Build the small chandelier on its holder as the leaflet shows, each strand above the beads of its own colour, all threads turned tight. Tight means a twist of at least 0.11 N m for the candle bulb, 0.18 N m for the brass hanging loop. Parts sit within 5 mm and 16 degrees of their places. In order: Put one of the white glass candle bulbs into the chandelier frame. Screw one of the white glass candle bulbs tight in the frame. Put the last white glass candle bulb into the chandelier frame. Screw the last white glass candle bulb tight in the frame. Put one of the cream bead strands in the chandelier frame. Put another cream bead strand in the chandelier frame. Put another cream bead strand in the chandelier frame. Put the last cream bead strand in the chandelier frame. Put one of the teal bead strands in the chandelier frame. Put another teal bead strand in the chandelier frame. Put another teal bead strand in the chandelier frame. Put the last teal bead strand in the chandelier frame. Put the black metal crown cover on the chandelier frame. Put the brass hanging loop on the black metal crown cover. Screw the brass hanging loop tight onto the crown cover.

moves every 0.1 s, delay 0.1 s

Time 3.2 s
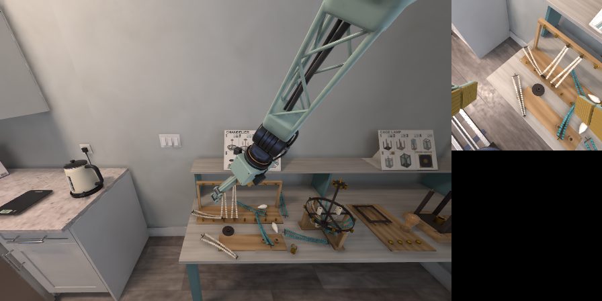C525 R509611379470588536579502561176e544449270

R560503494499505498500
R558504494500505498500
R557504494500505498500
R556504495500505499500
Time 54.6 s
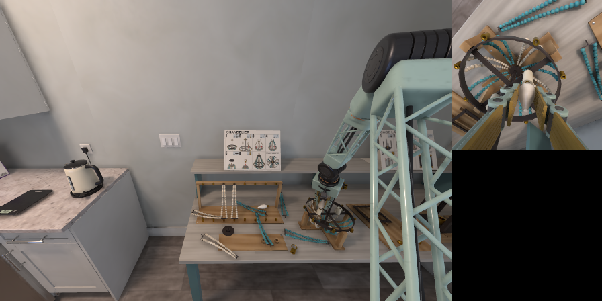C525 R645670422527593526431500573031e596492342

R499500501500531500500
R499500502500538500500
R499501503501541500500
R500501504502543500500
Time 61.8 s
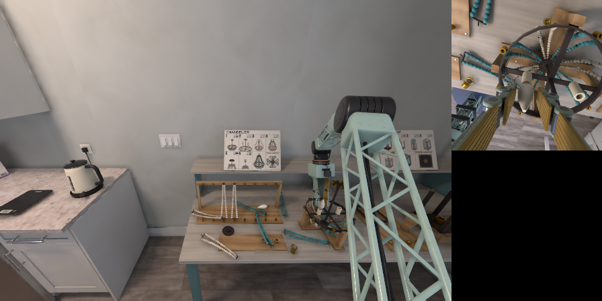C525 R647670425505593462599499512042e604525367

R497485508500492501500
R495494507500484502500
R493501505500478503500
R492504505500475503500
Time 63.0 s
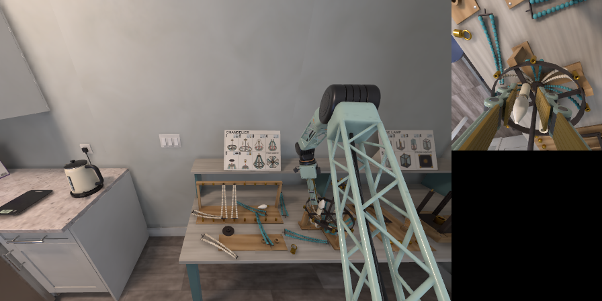C525 R637670432526593473550511586039e590517367

R488506502495474502500
R487506502495474501500
R486507501495474501500
R486506500494474500500
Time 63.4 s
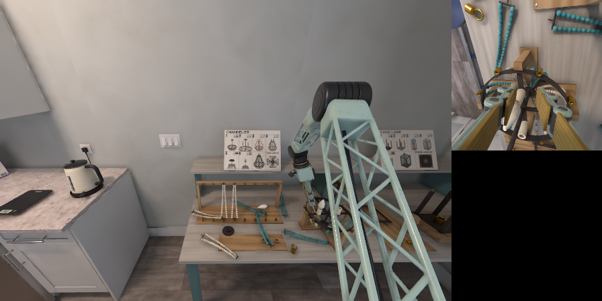C525 R632673433533592477515519597039e583515368

R485507500493474500500
R484508499493474500500
R484507499492474499500
R483507499492475498500
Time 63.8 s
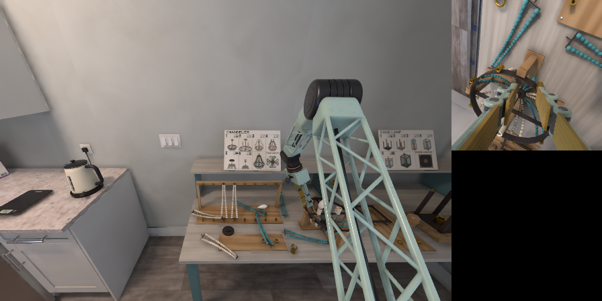C525 R626676432541590483478528593039e576514368

R482508498491475498500
R482507497491475498500
R482508498490475497500
R482508498490476496500
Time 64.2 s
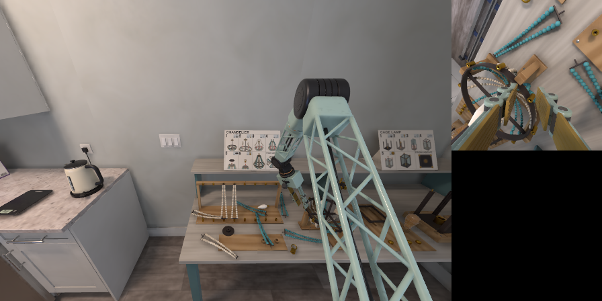C525 R619679432549586488448540575039e569513369

R481509499489476496500
R481509500489476496500
R480509501489476496500
R480508501489476495500
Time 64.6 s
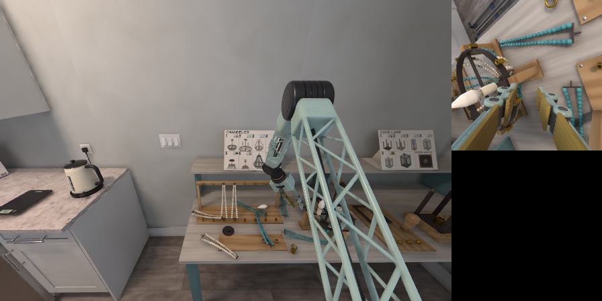C525 R611683431557582494429553545039e560515371

R480508502488476495500
R479509504488477495500
R479510505488477495500
R479509506488477495500
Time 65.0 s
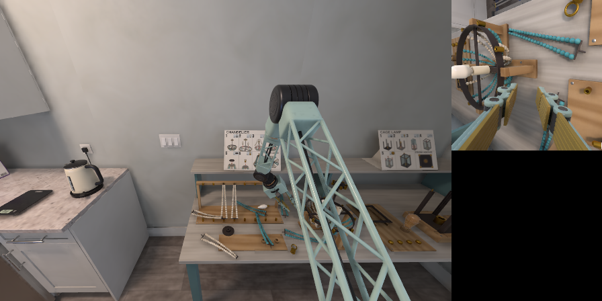C525 R603686433564577501423563510039e550518374

R478509507488477495500
R478509508488477495500
R477510509487477495500
R478510511487477495500
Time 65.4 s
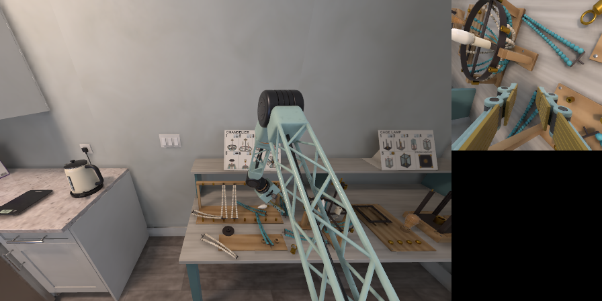C525 R594690436567573509431567473039e542521376

R477510512487477495500
R478510512487477495500
R477510514486477495500
R477510515486478495500
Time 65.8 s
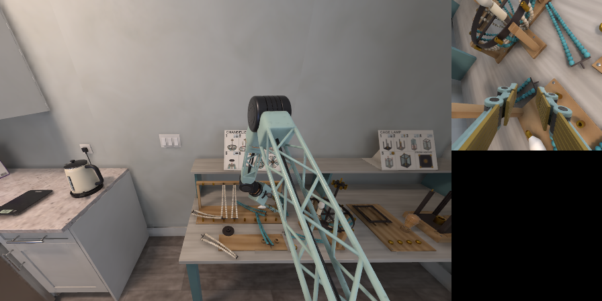C525 R585694441569571517450562440039e534526378

R477510517487478495500
R477510518487477495500
R477509519487477495500
R477508520487479495500
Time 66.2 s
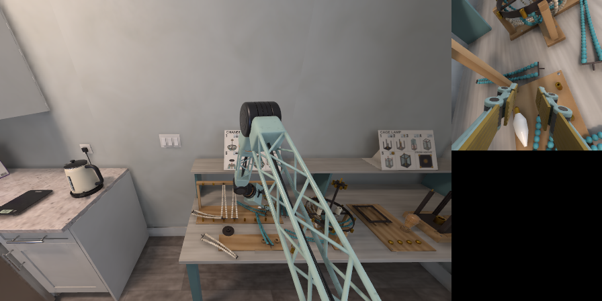C525 R575698448567570524478550416039e527531380

R480508519489481495500
R485507516491484496500
R488505513494487497500
R491502510496491498500
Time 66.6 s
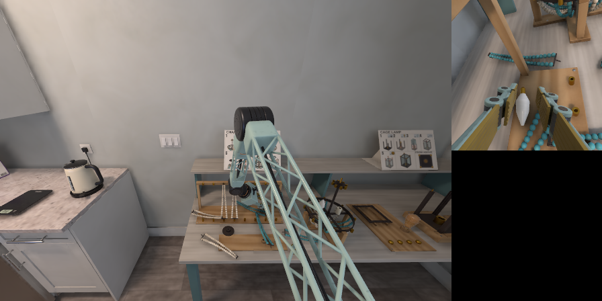C525 R568701455566569529503536407039e522535381

R495501505
R499500502
hold
hold
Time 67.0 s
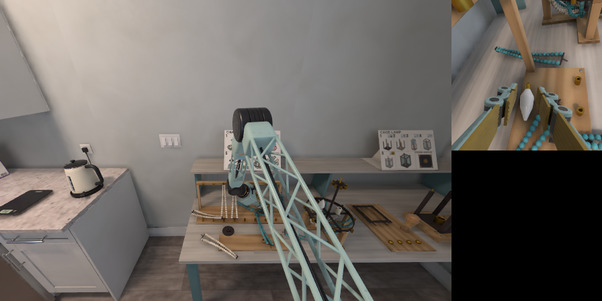C525 R566702457565569531509534406039e521536382

R502506502500498500500
R504512504
R506518505500498500500
R506518504501498500500
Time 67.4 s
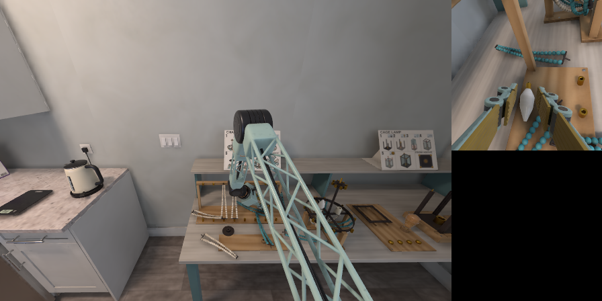C525 R567705458565569532511533406039e522538382

R506515503
R504511502
R502505501
hold
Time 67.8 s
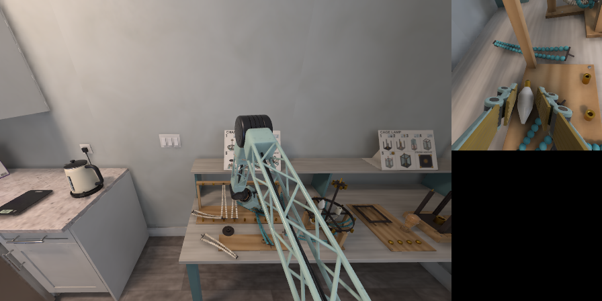C525 R569711459564569534512534407039e523543385

hold
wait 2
R500500500500500500488
hold
hold
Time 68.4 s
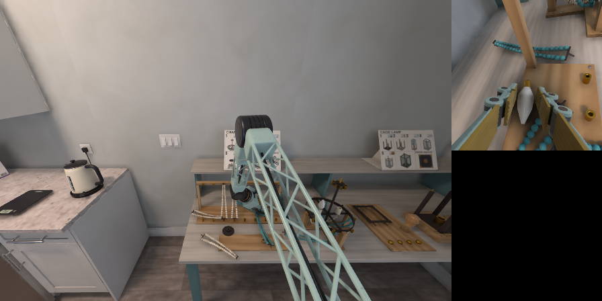C525 R569711459564569534512534407039e523543385

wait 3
R500500500500500500495
hold
hold
R499496499
R497492499
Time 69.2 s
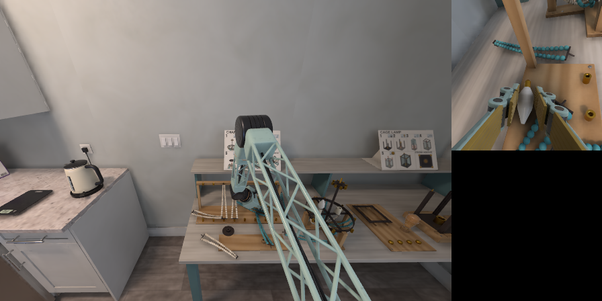C525 R569711459564569534512534407031e523543385

R495487498
R494484497
R493482496
R494483496
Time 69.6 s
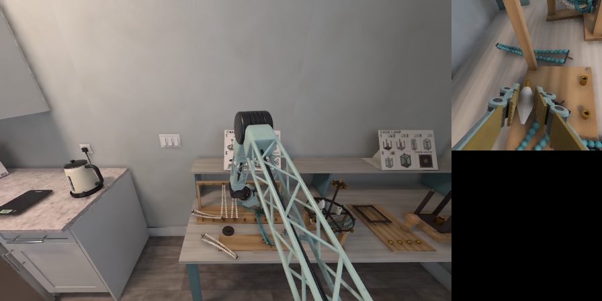C525 R567705458564569534513535407031e522539383

R496491498
hold
hold
hold
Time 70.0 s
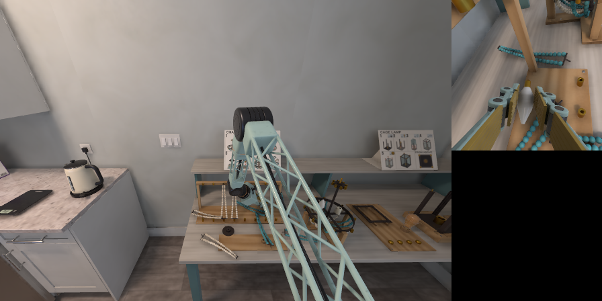C525 R566702458564569534512534407031e521535381

R506496492499501502500
R513494483498503505500
R521489474497506508500
R527488468495508509500
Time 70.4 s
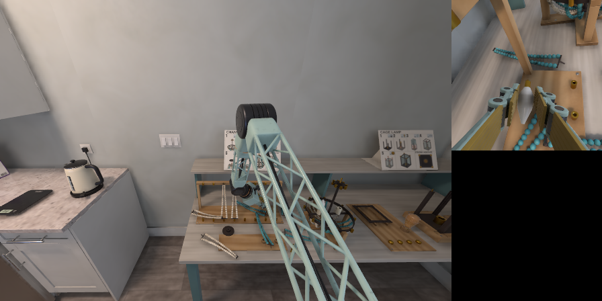C525 R569700453562572532509534406031e523533380

R534483461494510511500
R539480456493512513500
R542477455493513514500
R544476456493513514500
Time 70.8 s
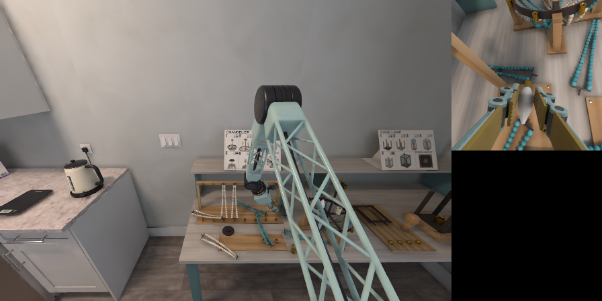C525 R583693437554582520492528404031e538518373

R545476456493514514500
R547477458494514515500
R547479462496513516500
R547480466497512516500
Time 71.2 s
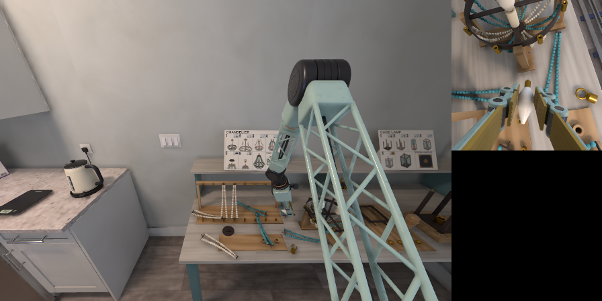C525 R601683420539592506470519406031e559502362

R546481469499511515500
R545484473501510515500
R545486476502509514500
R545487480503509514500
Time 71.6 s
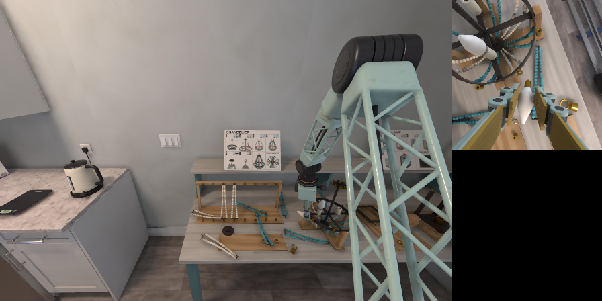C525 R619676408520598502454511412031e581493349

R544489483505509513500
R545489486507508512500
R546491489508508512500
R546492491509509512500
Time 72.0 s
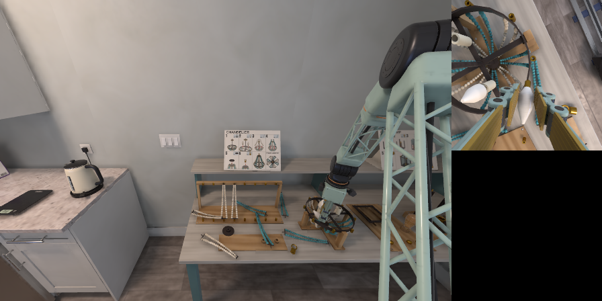C525 R637671401502600509442508419031e601489337

R545495494510509513500
R542496498511509513500
R539497505513509515500
R536498511515510516500
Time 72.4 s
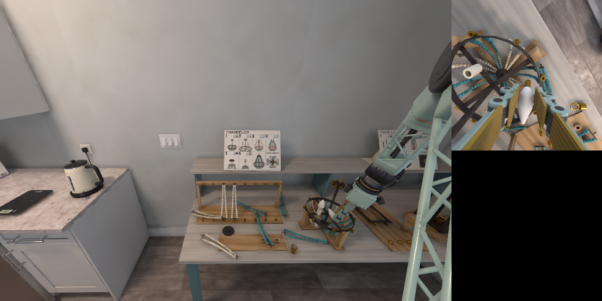C525 R655669399486597522431506428031e620491327

R534497518517510518500
R532495525519510519500
R529493529521509518500
R528492530522508517500
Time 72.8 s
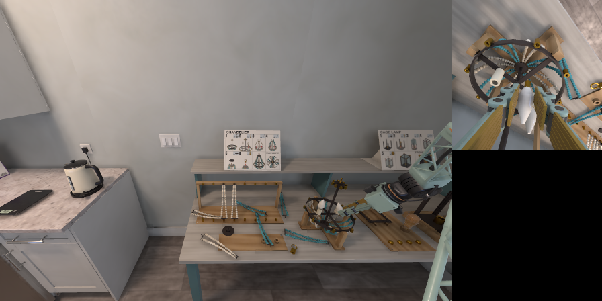C525 R669667407469584544420502439031e639501322

R527491528521507515500
R526492524519507513500
R518500515515505509500
R508512507509503505500
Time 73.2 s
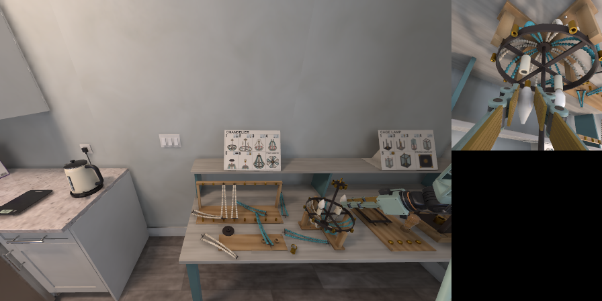C525 R680664417459564565415500447031e655514319

R501514502504502502500
R498508500
R498501500
hold
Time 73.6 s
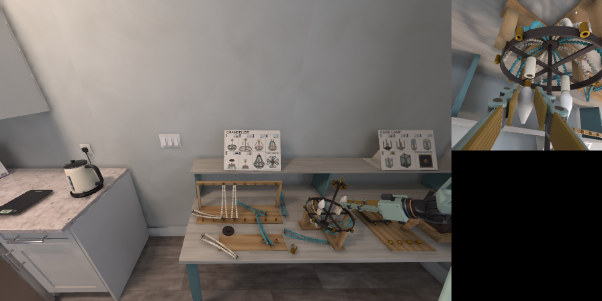C525 R681667418459558570414501449031e661521319

hold
hold
R500501500
R500503500
R499504500
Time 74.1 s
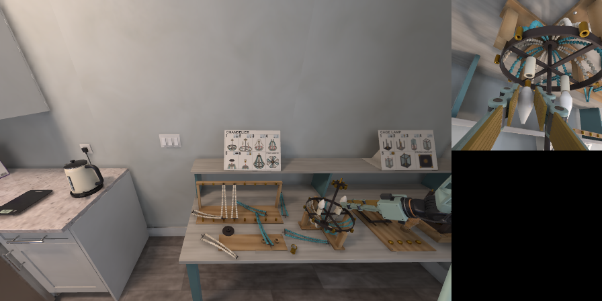C525 R681668418459559569414501449031e660521319

R499504500
R499503500
R500504500
R499504501
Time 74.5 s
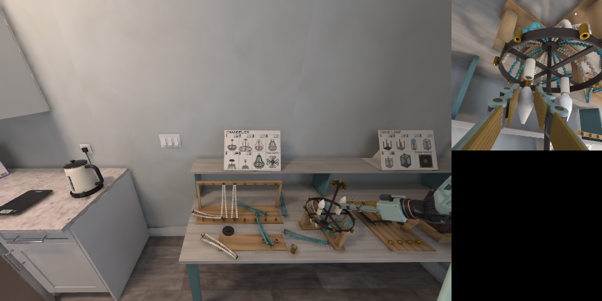C525 R681669418459559569414501449031e661522320

R500505501
R500505500
R500506500
R500506500
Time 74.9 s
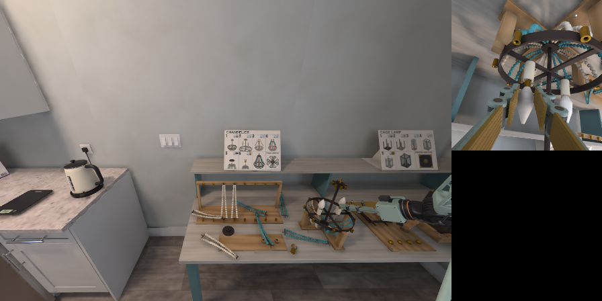C525 R680671418459559569414501449031e661523321

R500506500
R500505500
hold
hold
